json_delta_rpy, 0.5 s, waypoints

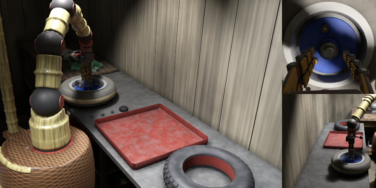R 575 365 134, 0 0 -100, -33 -94 0, 67. Base. Camera -600 -960 849, 72 55 -42, 62 -78 3

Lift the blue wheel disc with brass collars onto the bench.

{"arm": {"position": {"x": 0.7, "y": 0.2, "z": -41.9}, "rotation": {"roll": 0.2, "pitch": -0.1, "yaw": 0.1}}}
